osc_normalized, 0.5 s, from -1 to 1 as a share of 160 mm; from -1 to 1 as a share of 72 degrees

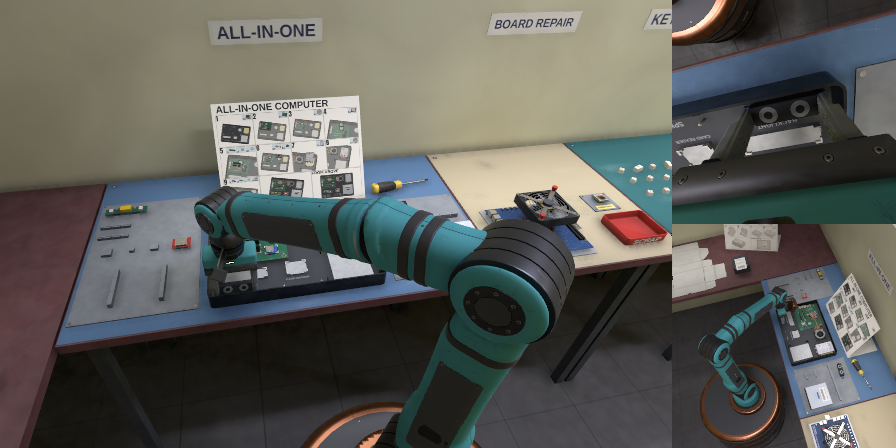R 371 371 27, 0 0 -100, -13 99 0, 75. Camera -293 213 786, 75 -8 -65, -7 -100 3

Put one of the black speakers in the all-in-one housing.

[0.000, 0.000, -0.003, 0.000, 0.000, 0.000, -0.63]
